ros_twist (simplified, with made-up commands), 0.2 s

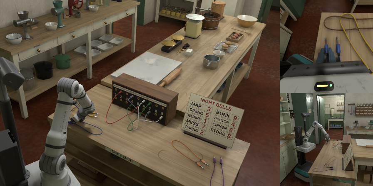R 354 401 16, -33 55 -76, 86 51 -1, 13. Base. Camera -282 -1109 1297, 53 65 -54, 80 -60 6

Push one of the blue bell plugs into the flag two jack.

twist: {linear: {x: 0.002, y: 0.001, z: 0.027}, angular: {x: -0.01, y: 0.00, z: -0.02}}
gripper: {position: 0.000}
cmd_vel: {linear: {x: 0.000, y: 0.000}, angular: {z: 0.00}}
